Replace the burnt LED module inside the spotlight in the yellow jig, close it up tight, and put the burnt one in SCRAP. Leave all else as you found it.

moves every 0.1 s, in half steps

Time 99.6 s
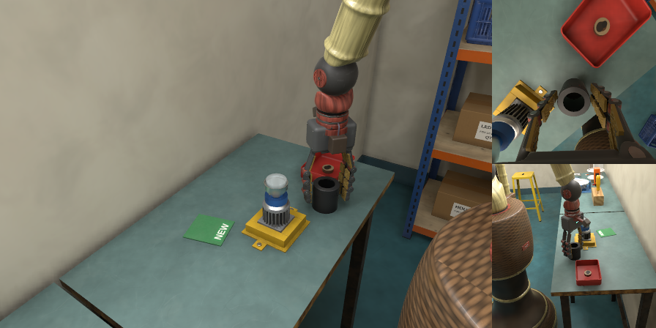C533 R541634423500600499598500520073e566471382

hold
hold
R502498498500500500460
R504498498500500500460
R504498500500500500490
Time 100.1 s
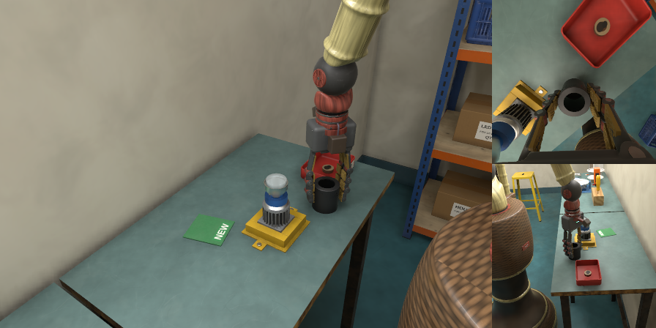C533 R541634423501600499598500520058e566471382

R504498500500500500490
R502498500500500500490
R502492500
R502482500500496500500
R500462498500494502500
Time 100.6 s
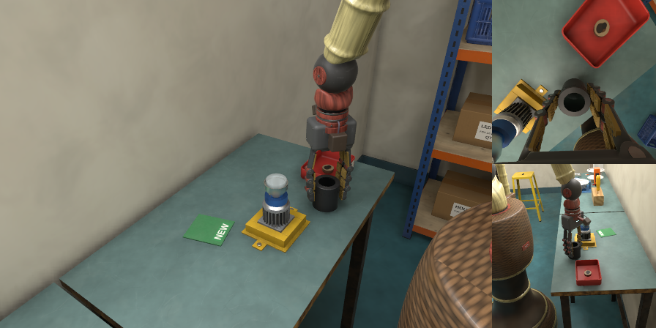C533 R541632423501600499598499521058e567471381

R500438498500490502500
R495416494500488500500
R489402491500488500500
R478400486500488500500
R468402481500488500500
